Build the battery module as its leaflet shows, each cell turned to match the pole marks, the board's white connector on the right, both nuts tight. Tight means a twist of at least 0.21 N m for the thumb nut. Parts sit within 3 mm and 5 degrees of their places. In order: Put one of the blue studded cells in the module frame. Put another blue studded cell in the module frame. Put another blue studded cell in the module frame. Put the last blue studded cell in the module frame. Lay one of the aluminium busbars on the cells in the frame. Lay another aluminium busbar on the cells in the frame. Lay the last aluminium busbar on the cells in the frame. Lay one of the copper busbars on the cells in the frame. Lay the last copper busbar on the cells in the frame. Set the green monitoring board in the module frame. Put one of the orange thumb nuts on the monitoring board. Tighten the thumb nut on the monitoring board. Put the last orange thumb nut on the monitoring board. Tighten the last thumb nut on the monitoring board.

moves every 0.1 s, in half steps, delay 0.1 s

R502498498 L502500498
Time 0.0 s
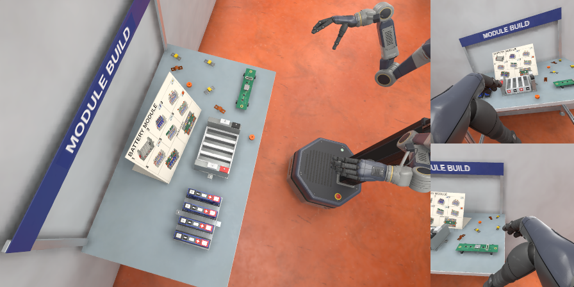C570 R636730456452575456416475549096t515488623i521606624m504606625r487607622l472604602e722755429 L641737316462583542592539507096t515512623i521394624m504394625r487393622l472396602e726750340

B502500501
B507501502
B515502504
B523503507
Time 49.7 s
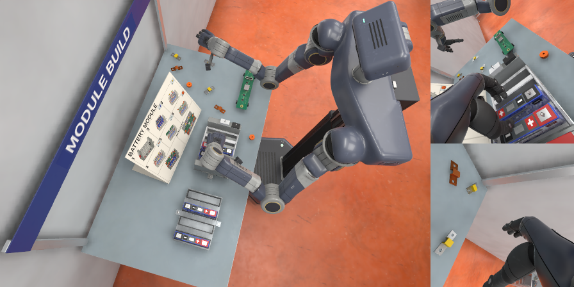C570 R508773478531577556413500549096t515487623i521606624m504606625r487607622l472604602e583769428 L518777340494600503475501403040t515481624i523427625m506427626r490460564l478460556e572758282

L481460406500500514500r500500502e510482463
L476474389501500516500l500500502e519484461
L475488382501500516500r500500501
L475498380501500518500
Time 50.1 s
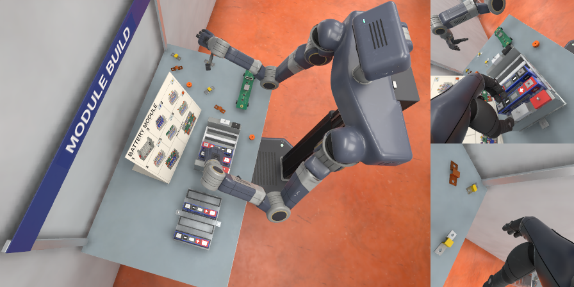C570 R508773478531577556413500549096t515487623i521606624m504606625r487607622l472604602e583769428 L513769318482598504475499403038t515479624i523427625m506427626r490460566l478460558e575754273

L475506380499500520500l501501501
L475510380499500518500
L475510380499500518500
L475510380501500520500e511476467
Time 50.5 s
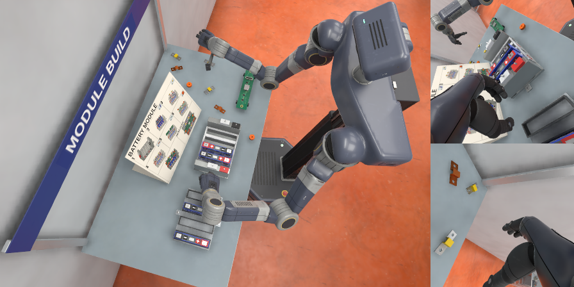C570 R508773478531577556413500549096t515487623i521606624m504606625r487607622l472604602e583769428 L505771288467594504475496403038t515479624i523427625m506427626r490460566l479461560e581751265

L475510382501500520500e506470466
L475510380499500518500
L475510382499500518500
L474512386499500520500
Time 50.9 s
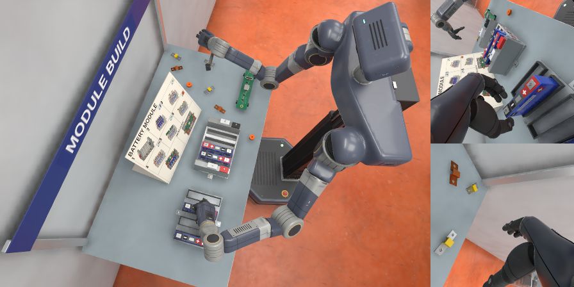C570 R508773478531577556413500549096t515487623i521606624m504606625r487607622l472604602e583769428 L500773265456589505476494403038t515479624i523427625m506427626r490460566l479461560e581746260

L479516403499500516500
L484520424500500512500
L489518456498500510500
L495514479
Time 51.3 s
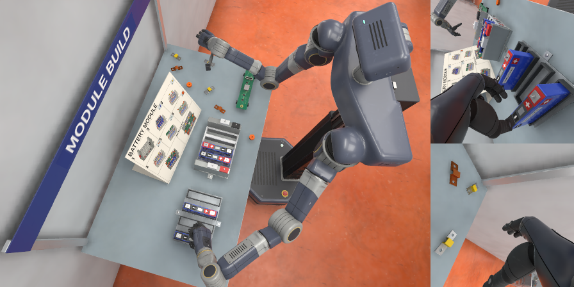C570 R508772478531577556413500549096t515487623i521606624m504606625r487607622l472604602e583769428 L495777245446584506476492403038t515479624i523427625m506427626r490460566l479461560e577737256

L501508494
hold
hold
L502498502
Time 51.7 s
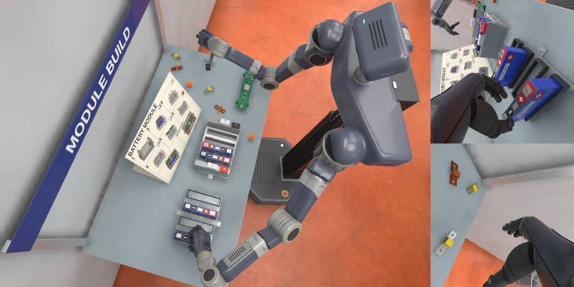C570 R508773478531577556413500549096t515487623i521606624m504606625r487607622l472604602e583769428 L494779243445583505477491403038t515479624i523427625m506427626r490460566l479461560e576736256

L502502502
L500512502498498500500
L499524504
L501534504
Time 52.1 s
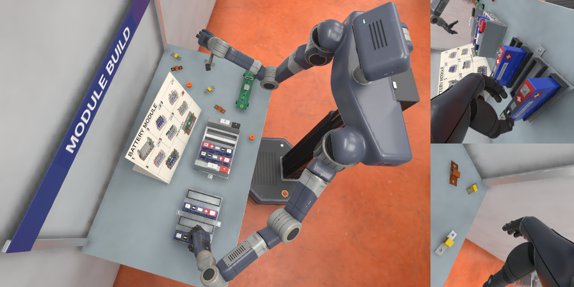C570 R508773478531577556413500549096t515487623i521606624m504606625r487607622l472604602e583769428 L494781243445583504477490403038t515479624i523427625m506427626r490460566l479461560e576736256

L504540503
L502530500
L502516500
hold
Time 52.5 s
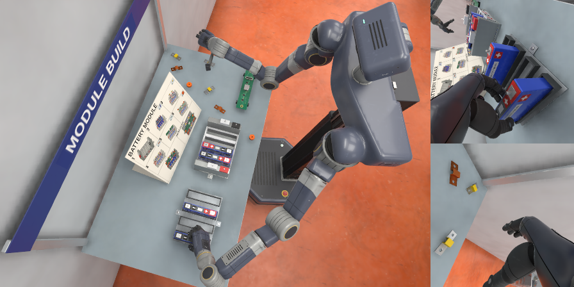C570 R508773478531577556413500549096t515487623i521606624m504606625r487607622l472604602e583769428 L494788243445583504477490403038t515479624i523427625m506427626r490460566l479461560e575738258

hold
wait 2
L502498502
L501498504
hold
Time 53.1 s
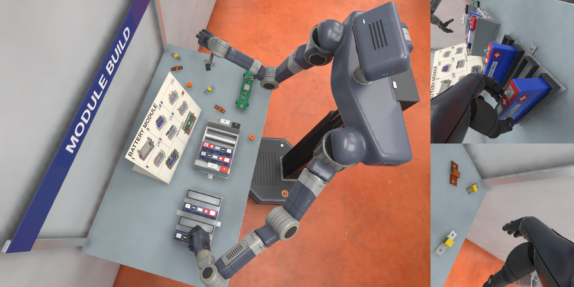C570 R508773478531577556413500549096t515487623i521606624m504606625r487607622l472604602e583769428 L494789243445583504477490403038t515479624i523427625m506427626r490460566l479461560e575738258

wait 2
Lt500495500i500504500m500506499
hold
Li500505500m500506500
Lt500496500i500505500m500505500
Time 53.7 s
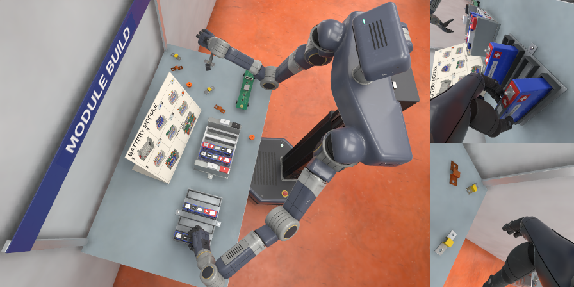C570 R508773478531577556413500549096t515487623i521606624m504606625r487607622l472604602e583769428 L494789243445583504477490403030t515476624i523430625m506431625r490460566l479461560e575738258

Lt500496500i500504500m500500501
Lt500496500i500499500m500499500
Lt500494498i500503499m500504498
Lt501482494i499510497m500511496r500500497l500499498
Lt503472489i498517495m499516494l501500497
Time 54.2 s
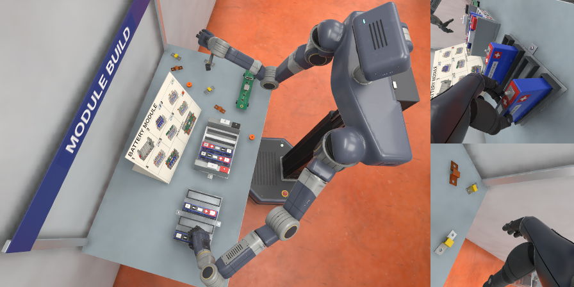C570 R508773478531577556413500549096t515487623i521606624m504606625r487607622l472604602e583769428 L493789243445583504477490403023t515471624i524434625m507434625r490460565l479461558e575738258

Lt503469487i498517494m499517493r500500497l501500497
Li498517494r500500497l501500498
Lr500500497l500500498
Lr500500497l500500498
Lr500500497l500500498
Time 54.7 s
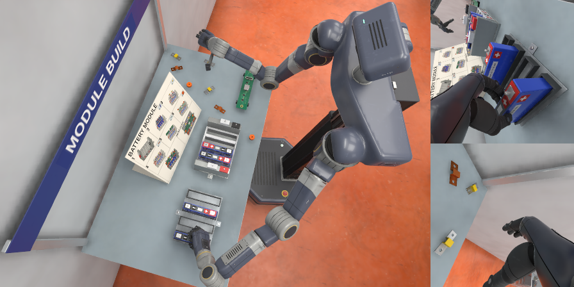C570 R508773478531577556413500549096t515487623i521606624m504606625r487607622l472604602e583769428 L493789243445583504477490403021t515471624i524434625m507435625r490460561l479461555e574738258

hold
L504492503r500499497l500499498
L504484503
L504466503
L502442502r500499499l500499499e506484487
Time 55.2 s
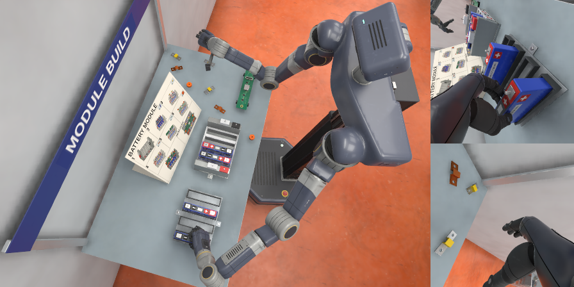C570 R508773478531577556413500549096t515487623i521606624m504606625r487607622l472604602e583769428 L494789243445584504477490403021t516471624i524434625m507435625r490459557l479460552e575738258

L504422511
L512406526
L517404547500500498500r499499499l500499499
L520410566
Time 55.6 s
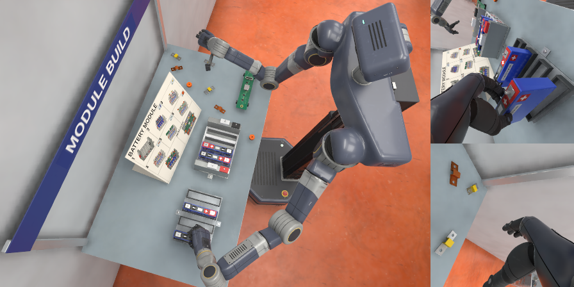C570 R508772478531577556413500549096t515487623i521606624m504606625r487607622l472604602e583769428 L494774245445583504478490403021t516471624i524434625m507435625r490458557l478459551e578737255

L523416581498500498500
L525422591e511516506
L528434602e507518509
L531452608500500498500e512514504
